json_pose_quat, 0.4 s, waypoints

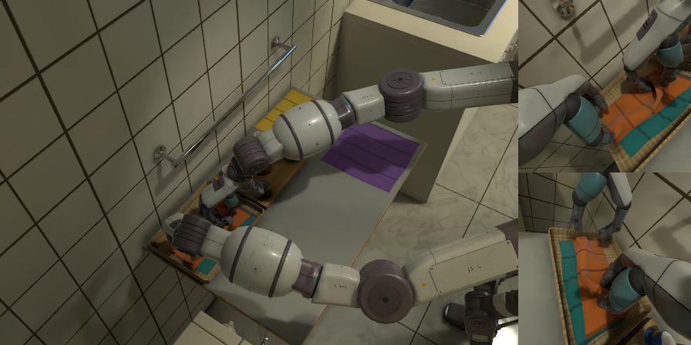R 934 253 32, -6 -4 -100, 85 53 -7, 20, tips 22 38 153, 30 79 154, 6 78 154. L 975 406 73, 0 0 -100, -87 49 0, 50, tips 21 -22 154, 30 -92 154, 6 -93 155. Base. Camera 507 987 1278, 24 -58 -78, -94 -35 -2
{"right": {"position": [0.934, 0.253, 0.032], "rotation": [0.018, -0.484, -0.874, 0.031], "gripper": 0.020, "thumb": [0.022, 0.038, 0.153], "index": [0.030, 0.079, 0.154], "middle": [0.006, 0.078, 0.154]}, "left": {"position": [0.975, 0.406, 0.073], "rotation": [0.002, 0.506, -0.862, -0.001], "gripper": 0.050, "thumb": [0.021, -0.022, 0.154], "index": [0.030, -0.092, 0.154], "middle": [0.006, -0.093, 0.155]}, "base": [0.000, 0.000, 0.000]}

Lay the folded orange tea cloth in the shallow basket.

{"right": {"position": [0.934, 0.253, 0.034], "rotation": [0.030, -0.491, -0.869, 0.056], "gripper": 0.011, "thumb": [0.022, 0.042, 0.153], "index": [0.030, 0.075, 0.154], "middle": [0.006, 0.073, 0.154]}, "left": {"thumb": [0.022, -0.022, 0.154]}}
